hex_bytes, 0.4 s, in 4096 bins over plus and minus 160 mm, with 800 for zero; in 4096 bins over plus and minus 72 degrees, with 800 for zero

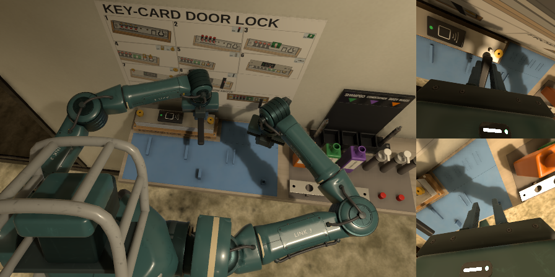R 176 878 419, 5 100 7, 93 -2 -37, 29. L -24 899 528, -1 100 9, 100 0 2, 20. Base. Camera 1034, 0 90 44, 100 0 0

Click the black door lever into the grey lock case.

800800800800800800BC488383D80F7F47FC8A1E7B800800800
